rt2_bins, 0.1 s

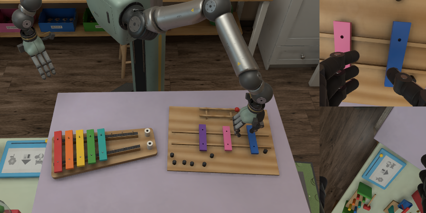R 483 40 204, 0 0 -100, 0 100 0, 126, tips 0 -75 145, 23 74 147, 0 74 147, -23 74 147. L -24 787 91, 3 -3 -100, -76 65 -4, 38, tips 0 29 145, 23 -27 147, 0 -27 147, -23 -27 147. Base. Camera 734 1154 1210, -39 -48 -79, -78 63 1

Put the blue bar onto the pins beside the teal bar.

0 128 128 128 128 128 128 0 128 128 128 128 128 128 128 128 128 128 128 128 122 132 125 128 128 128 176 128 128 128 128 128 128 128 128 128 128 128 128 128 128 128
